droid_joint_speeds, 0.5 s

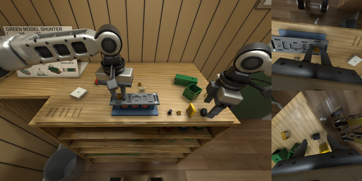R joints 99 72 -100 123 92 -88 -19, 356 -290 62, 0 -1 -100, -94 35 0, 67. L joints 93 28 -87 109 94 -94 -107, 389 67 93, 0 0 -100, 12 99 0, 26. Torso joints 395. Base. Head 0 45. Camera 121 0 391, 71 0 -71, 0 -100 0

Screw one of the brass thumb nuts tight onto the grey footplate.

[0.00, 0.00, 0.00, 0.00, 0.00, 0.00, 0.00, 0.39, 0.06, 0.01, -0.07, 0.00, 0.04, 0.06, 2.08, 0.77, 0.000, 0.000, 0.000, 0.000, 0.00, 0.00]
